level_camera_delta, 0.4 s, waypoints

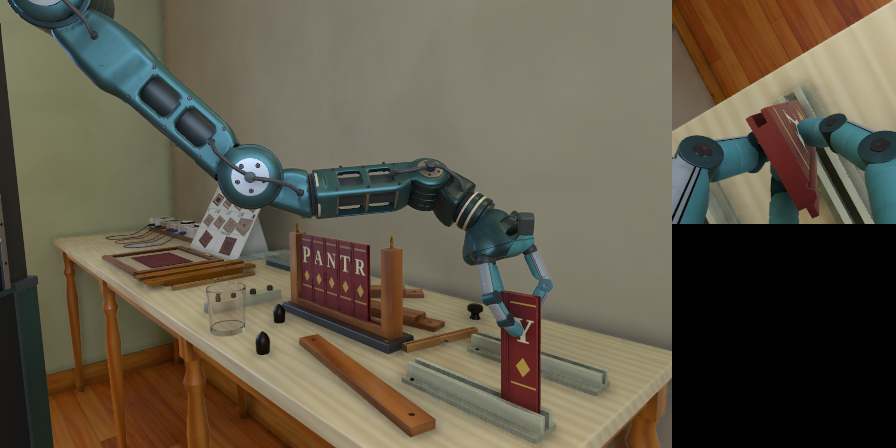R 252 220 610, 22 91 -35, -90 33 30, 4, tips 0 -6 150, 16 9 152, -5 3 151. Base. Camera 364, 0 13 99, 100 2 0

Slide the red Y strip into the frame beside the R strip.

R499465504500500500531t500525482i462478467m534481466 B500500500
